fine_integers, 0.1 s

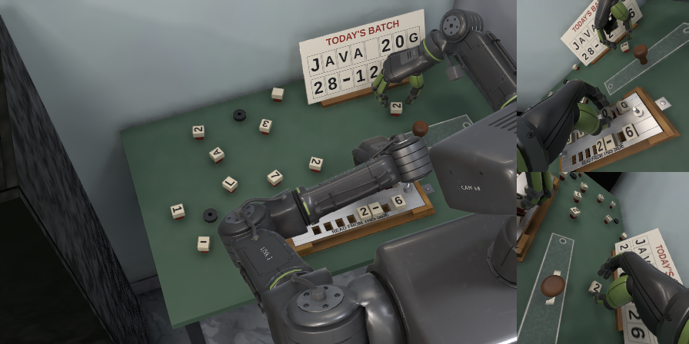R 611 -192 55, -1 -1 -100, 38 92 -2, 35, tips 15 22 124, 24 72 125, 6 72 125, -10 40 66, -22 39 60. L 427 -61 68, 0 1 -100, -100 0 0, 20, tips 15 -29 124, 24 -64 125, 6 -65 125, -10 -43 56, -22 -41 51. Base. Camera -216 355 1130, 57 -15 -81, -32 -95 -5
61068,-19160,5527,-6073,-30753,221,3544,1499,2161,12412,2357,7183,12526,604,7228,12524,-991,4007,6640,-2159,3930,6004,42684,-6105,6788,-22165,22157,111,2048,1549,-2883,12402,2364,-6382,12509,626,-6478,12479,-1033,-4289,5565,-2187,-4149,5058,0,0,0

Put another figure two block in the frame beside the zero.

61163,-19376,5282,-6203,-30715,211,3530,1514,2149,12412,2356,7149,12525,601,7235,12520,-995,4006,6648,-2142,3940,6006,42744,-6136,6630,-22400,21910,200,599,1694,-3967,12108,2275,-5784,12333,596,-6139,12315,-1009,-4235,5582,-2116,-4062,5112,-2,2,2
